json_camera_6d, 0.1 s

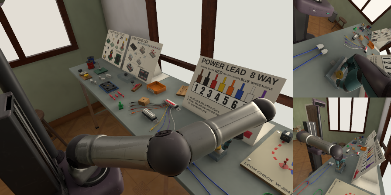R 287 191 745, 13 84 53, -74 -27 61, 17, tips 13 25 124, 15 69 125, 6 45 63, -10 43 56, -22 42 51. Base. Camera 650, -12 -84 -53
{"arm": {"position": [0.287, 0.191, 0.745], "rotation": [-0.656, 0.469, -0.591, -0.744, -0.269, 0.612], "gripper": 0.017, "thumb": [0.013, 0.025, 0.124], "index": [0.015, 0.069, 0.125], "middle": [0.006, 0.045, 0.063], "ring": [-0.010, 0.043, 0.056], "little": [-0.022, 0.042, 0.051]}, "base": [0.000, 0.000, 0.000]}

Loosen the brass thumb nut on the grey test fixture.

{"arm": {"position": [0.287, 0.188, 0.744], "rotation": [-0.977, 0.195, -0.089, -0.179, -0.509, 0.842], "gripper": 0.018, "thumb": [0.014, 0.024, 0.124], "index": [0.015, 0.069, 0.125], "middle": [0.006, 0.043, 0.069], "ring": [-0.010, 0.042, 0.059], "little": [-0.022, 0.040, 0.054]}, "base": [0.000, 0.000, 0.000]}
